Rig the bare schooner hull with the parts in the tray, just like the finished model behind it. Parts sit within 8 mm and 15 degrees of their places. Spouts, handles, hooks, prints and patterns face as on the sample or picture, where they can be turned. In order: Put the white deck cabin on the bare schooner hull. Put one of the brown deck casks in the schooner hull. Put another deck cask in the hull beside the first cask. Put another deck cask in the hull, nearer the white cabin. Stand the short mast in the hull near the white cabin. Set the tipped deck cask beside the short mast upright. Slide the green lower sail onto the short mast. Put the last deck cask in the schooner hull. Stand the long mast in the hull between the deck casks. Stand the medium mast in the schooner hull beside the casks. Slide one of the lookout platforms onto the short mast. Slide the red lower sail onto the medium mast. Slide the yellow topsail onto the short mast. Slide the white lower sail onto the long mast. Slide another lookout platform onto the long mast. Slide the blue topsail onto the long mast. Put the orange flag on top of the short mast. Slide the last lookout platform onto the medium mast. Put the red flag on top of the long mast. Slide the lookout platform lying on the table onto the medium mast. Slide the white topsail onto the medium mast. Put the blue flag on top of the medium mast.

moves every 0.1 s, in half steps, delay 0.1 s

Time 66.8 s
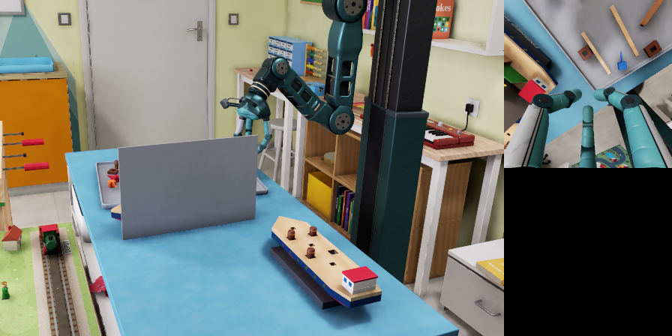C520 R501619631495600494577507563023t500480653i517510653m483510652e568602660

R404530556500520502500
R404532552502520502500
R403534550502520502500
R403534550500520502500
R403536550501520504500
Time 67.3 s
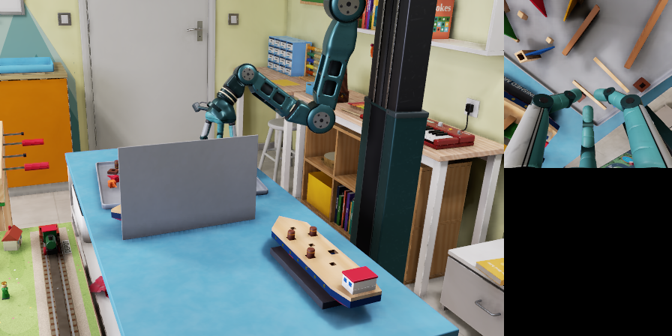C520 R474628647494600495588507547023t500480653i517510653m483510652e551600660

R407538549503520504500
R413542546502518502500
R431542537500514502500
R455542522500510502500
R479532510
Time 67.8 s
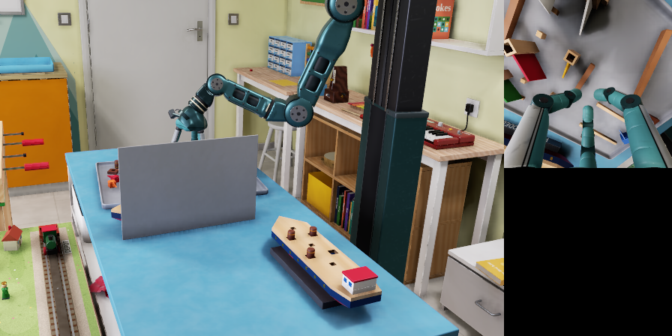C520 R453638658493600496594508533023t500480653i517510653m483510652e538596662

hold
R500502498
R500500498
hold
R500500500500502500500
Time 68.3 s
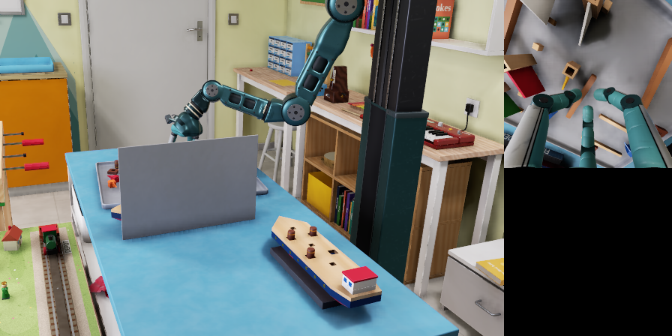C520 R451641659492600497594508532023t500480653i517510653m483510652e538596662

hold
hold
R500500500
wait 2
R498500498
hold
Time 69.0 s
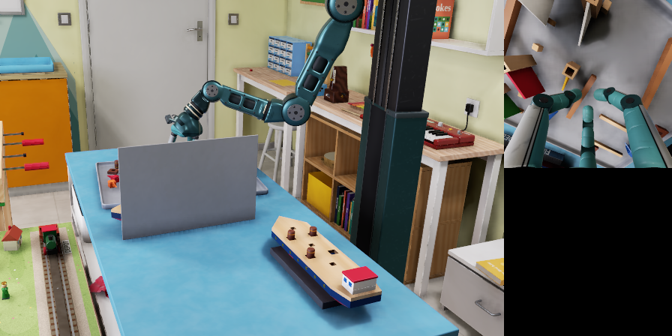C520 R451641659492600497595508531023t500480653i517510653m483510652e538596662

hold
hold
R500514500
R500530500
R500538500
R500534500
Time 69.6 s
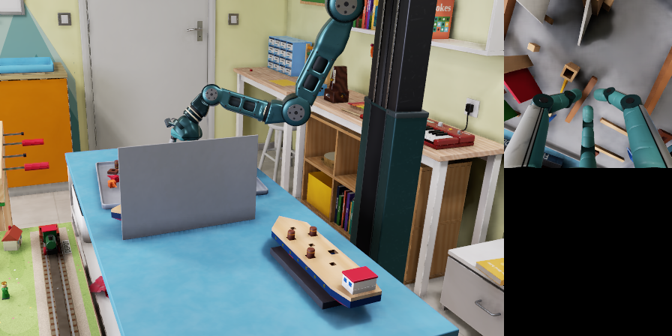C520 R451645659492600497595508532023t500480653i517510653m483510652e538596662

R500526500500500502500
R502518500
R502510500
Ri501500500
hold
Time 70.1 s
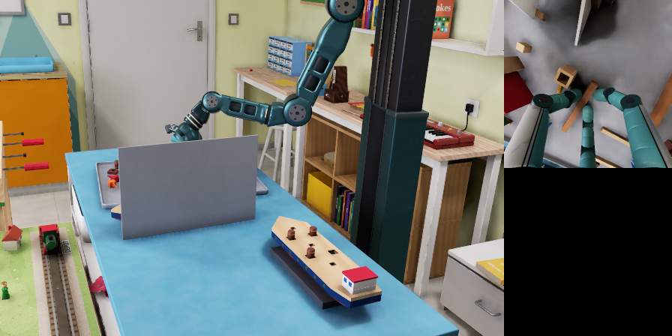C520 R451650659491600498594509532023t500480653i517510652m483510652e539596662

hold
Rt500506500i497498501m503498501
hold
Rt500506499i496498500m503498500
Rt500501499i495497500m500500499
Ri495497500
Rt500505498i497498498m504498498
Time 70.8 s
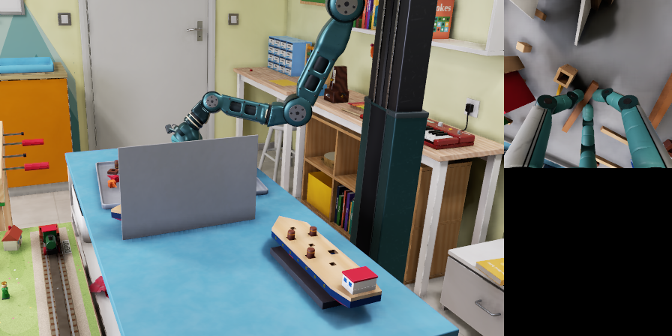C520 R451650659491600498594509532017t500483653i513508653m485509652e539596662

Rt500512495i492495495m511493495
Rt500518491i485491490m518489490
R500496498t500519490i483490489m518489489
R500480498i485491490m514491491
R501458492501496504500i488492492m511492493
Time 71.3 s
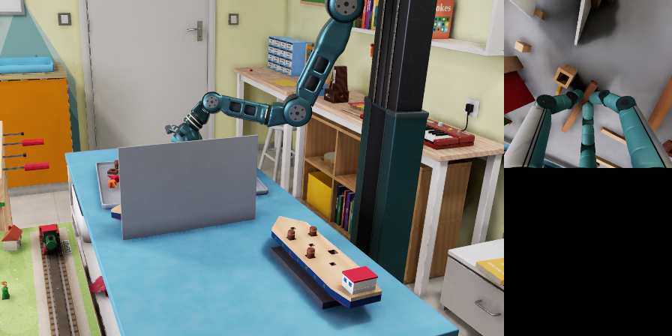C520 R451650659491600497594509532008t500483653i508505650m491505650e539597662

R507436481504492509500i487493491m512493492
R514420463507486515500
R517412448510482523500
R521410437513478526500
R522412433513478526500
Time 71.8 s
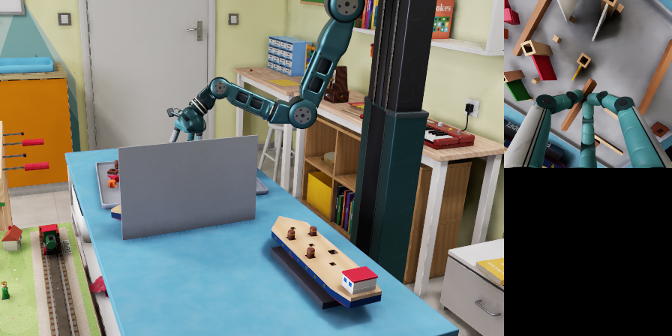C520 R453633652481598501590518540005t500483653i507504649m493504649e543598660

R524414431511478526500
R526418430511478526500
R526418430511480525500
R528418430511480525500
R530420428511480525500
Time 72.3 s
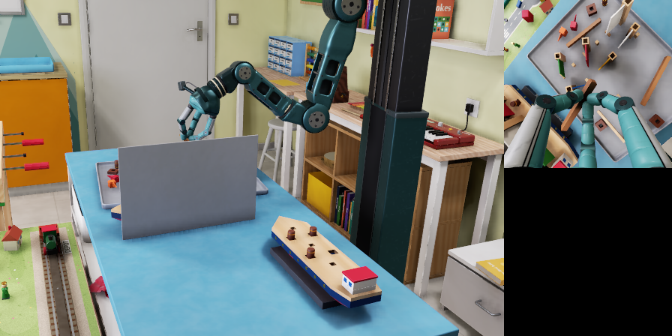C520 R458611634457590505574532559005t500483653i507504649m493504649e550600656

R530422428511480525500
R533424425510480523500
R535426425510480523500
R539430422510482523500
R541434422508482523500
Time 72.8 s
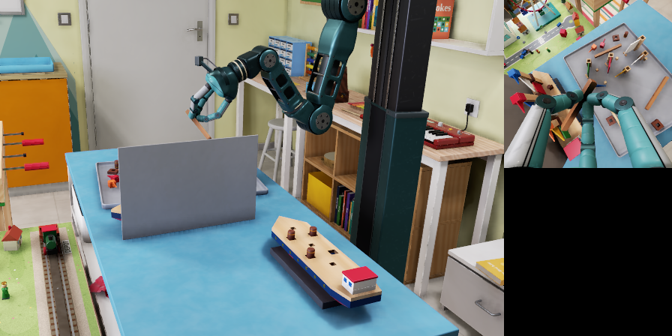C520 R466590615438578504554539574005t500483653i507504649m493504649e551599650

R544438419508482523500
R546444418510482523500
R550448416510480523500
R551452413510480523500
R555456413510482523500
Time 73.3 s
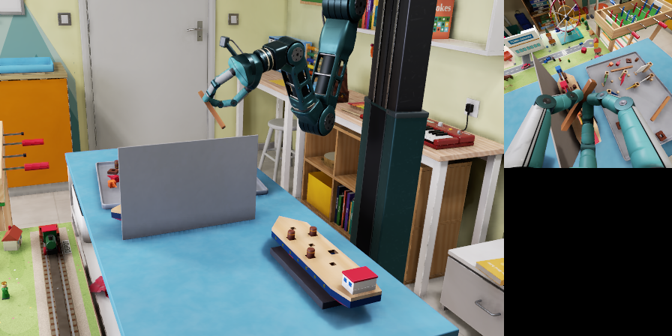C520 R477574594423564499533541585005t500483653i507504649m493504649e552598640

R557460412510482523500
R557466412510482523500
R559470410508480521500
R561476412508480521500
R563482411510482523500
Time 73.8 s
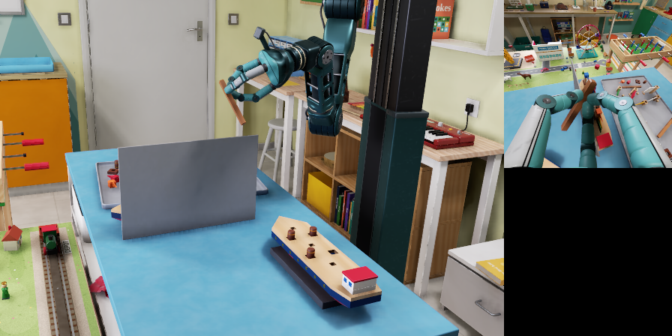C520 R492564571412547491511537592005t500483653i507504649m493504649e557596630

R565488411510482523500
R567490411510482523500
R570496412510480523500
R570500412508480523500
R570502414508482521500
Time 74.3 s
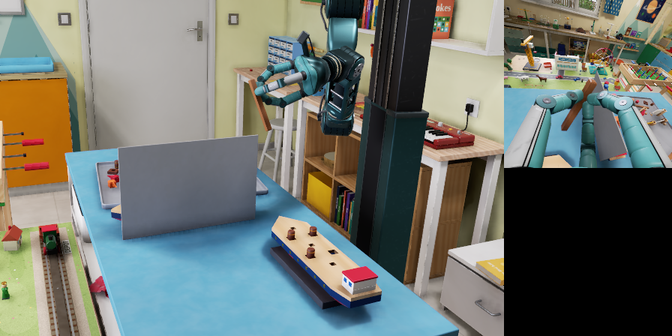C520 R509560548407530480489528595005t500483653i507504649m493504649e565593623

R570504416510482521500
R572506416510482521500
R572508416510480521500
R575510417508480521500
R575512419508482521500
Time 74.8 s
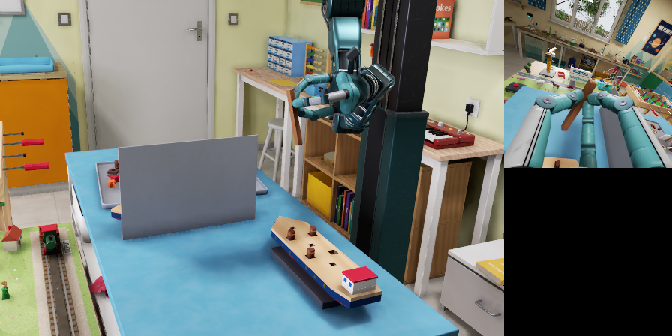C520 R527561525407515467469516594005t500483653i507504649m493504649e571590617

R573516422510482521500
R570518426509484519500
R558522439507486517500
R543524456504488511500
R526520475503492506500
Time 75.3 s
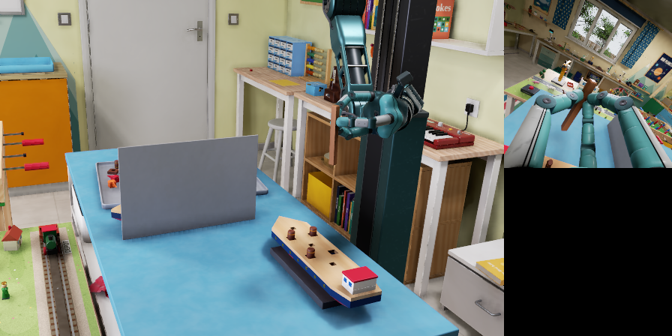C520 R545564505411501455455502589005t500483653i507504649m493504649e577584609

R510510490
hold
hold
hold
R498502500
R498510502e500512502
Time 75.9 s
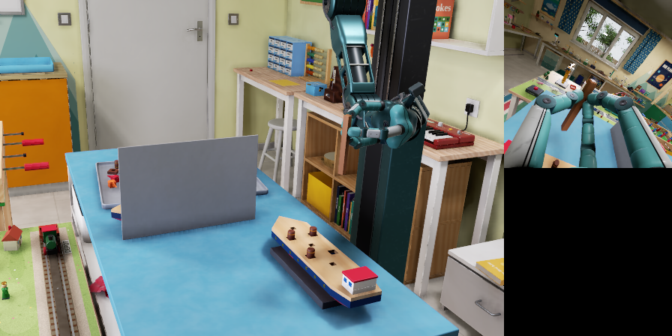C520 R549567502412500452452500588005t500483653i507504649m493504649e578583608

R500522502e500526500
R500536500e500538500
R500544500e500542500
R500554500500500502500e498546502
R500554500e500546502
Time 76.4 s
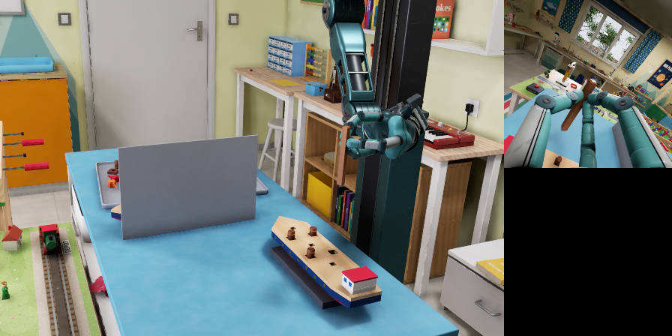C520 R548574502412500452452500588005t500483653i507504649m493504649e578590608

R500548500e500544500
R500542500e500544500
R500542500e500544500
R500544500e500544500
R500544500e500544500
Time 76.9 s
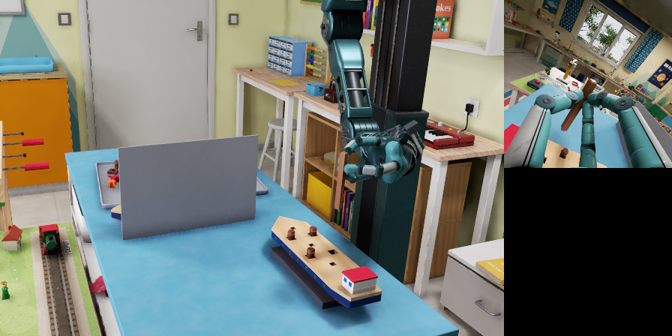C520 R549587502412499452452499588005t500483653i507504649m493504649e578601608

R500544500e500544500
R500544502e500544500
R500542502e500544500
R500540500e500544500
R500540500e500544498
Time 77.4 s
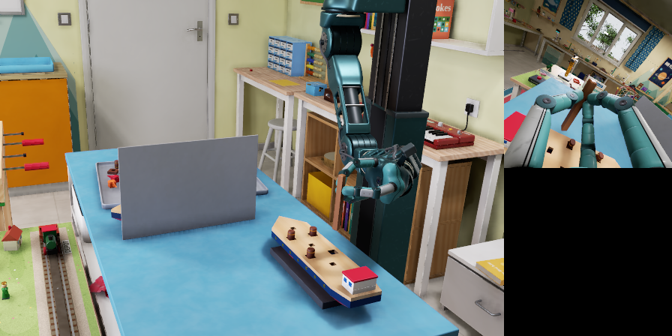C520 R549599502412499452452499588005t500483653i507504649m493504649e578615608

R498544500e500544500
R500544500e500544500
R500542500e500544500
R500532500e500542498
R500522500e500532498
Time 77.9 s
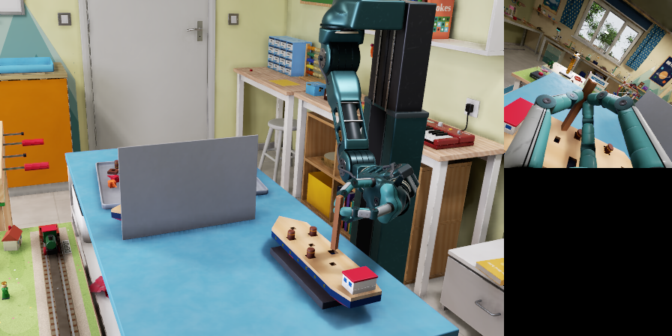C520 R549609502412499452452499588005t500483653i507504649m493504649e578624608

hold
hold
hold
hold
hold
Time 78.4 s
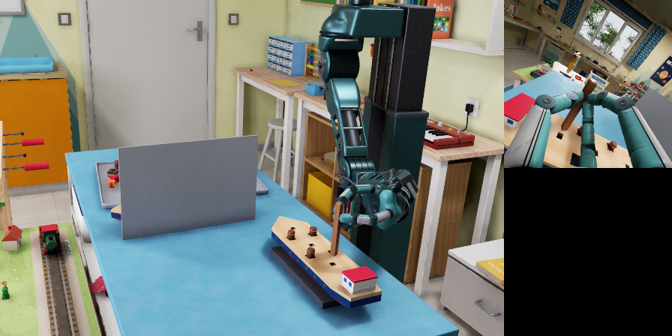C520 R549612502412499452452500588005t500483653i507504649m493504649e578628608

R498502502500490500500
R495504505500478498500
R491504508500470498500
R493502507500468500500
R493502505500468500500
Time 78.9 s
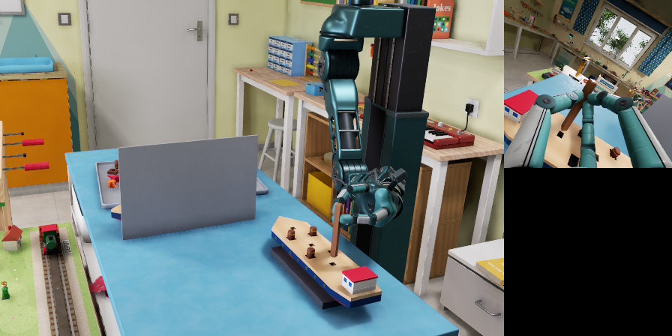C520 R548613502421500439439500579005t500483653i507504649m493504649e575632613

R495502505498470500500
R495502505498470500500
R494502503500472500500
R492502503500472500500
R494502503500470500500
